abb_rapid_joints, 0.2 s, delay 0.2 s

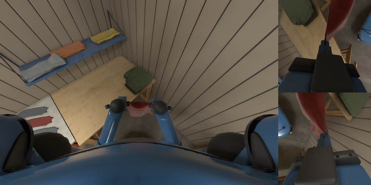R joints -26 -13 136 -13 -96 -68, 407 -111 199, 50 0 -87, 87 -1 50, 4. L joints -26 -11 139 -13 -100 -69, 408 108 221, 50 0 -87, -87 0 -50, 3. Torso joints 727. Base. Head 0 58. Camera 100 -1 859, 53 0 -85, 0 -100 0
T_ROB_R: MoveAbsJ [-26.0,-13.1,136.4,-12.5,-95.9,-68.0], vmax, fine, tool0;
T_ROB_R: g_MoveTo 3.9;
T_ROB_L: MoveAbsJ [-26.2,-11.0,139.0,-12.9,-100.4,-69.2], vmax, fine, tool0;
T_ROB_L: g_MoveTo 2.6;
Set_torso [727.1];
Set_base [0.0,0.0,0.0];
Set_head [0.0,58.0];

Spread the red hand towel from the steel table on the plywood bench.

T_ROB_R: MoveAbsJ [-26.5,-13.4,136.6,-13.0,-95.5,-68.2], vmax, fine, tool0;
T_ROB_R: g_MoveTo 2.1;
T_ROB_L: MoveAbsJ [-26.4,-11.2,139.2,-13.0,-100.4,-69.0], vmax, fine, tool0;
T_ROB_L: g_MoveTo 0.8;
Set_base [36.3,-21.7,8.4];
